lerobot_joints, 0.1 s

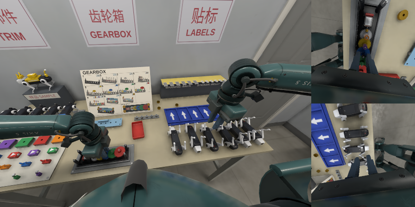R joints 124 70 -120 131 -80 85 -37, 331 -272 202, -1 0 -100, -100 -8 1, 21. L joints 93 50 -116 126 -103 70 -17, 341 185 61, 0 0 -100, 100 -9 0, 18. Torso joints 398. Base. Head -8 42. Camera 112 -12 533, 74 -10 -67, -14 -99 0
{"right_j1.pos": 124.3, "right_j2.pos": 70.2, "right_j3.pos": -119.7, "right_j4.pos": 131.4, "right_j5.pos": -79.5, "right_j6.pos": 85.1, "right_j7.pos": -36.9, "right_grip.pos": 19, "left_j1.pos": 93.2, "left_j2.pos": 50.2, "left_j3.pos": -115.8, "left_j4.pos": 126.4, "left_j5.pos": -103.0, "left_j6.pos": 69.9, "left_j7.pos": -17.1, "left_grip.pos": 16, "t1.pos": 397.8, "forward.pos": 0.0, "left.pos": 0.0, "turn_left.pos": 0.0, "pan.pos": -8.0, "tilt.pos": 41.9}

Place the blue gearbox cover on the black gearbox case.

{"right_j1.pos": 124.3, "right_j2.pos": 70.3, "right_j3.pos": -119.7, "right_j4.pos": 131.4, "right_j5.pos": -79.5, "right_j6.pos": 85.1, "right_j7.pos": -36.9, "right_grip.pos": 19, "left_j1.pos": 95.0, "left_j2.pos": 50.9, "left_j3.pos": -114.5, "left_j4.pos": 127.3, "left_j5.pos": -100.5, "left_j6.pos": 71.6, "left_j7.pos": -17.7, "left_grip.pos": 24, "t1.pos": 397.8, "forward.pos": 0.1, "left.pos": 0.1, "turn_left.pos": 0.0, "pan.pos": -8.0, "tilt.pos": 41.8}
